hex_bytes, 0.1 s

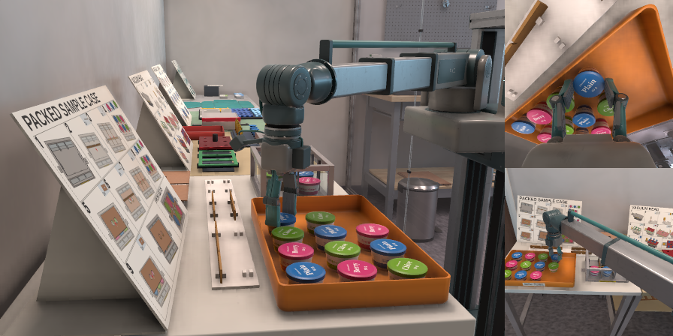R 52 283 808, 0 100 0, 50 0 86, 53. Camera 328, 0 24 97, 100 0 0

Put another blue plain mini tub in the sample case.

80781278E8277F38027C6
